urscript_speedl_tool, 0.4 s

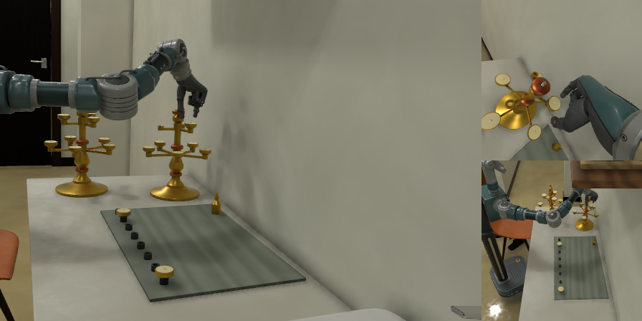R -154 208 1669, 1 100 0, 59 -1 81, 31, tips 15 15 124, 15 77 125, 6 44 65, -10 43 56, -22 42 51. Base. Camera 495, 1 20 98, 100 -7 0

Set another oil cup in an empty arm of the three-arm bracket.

speedl(in_tool([-0.033, -0.190, 0.005, -0.03, -0.20, -0.53]), a=5)
rq_move(147)
set_thumb([0.000, -0.003, 0.000])
set_index([0.000, 0.006, 0.000])
set_middle([0.000, -0.001, 0.014])
set_ring([0.000, -0.008, 0.014])
set_little([0.001, -0.004, 0.018])
set_base([0.000, 0.000, 0.000])
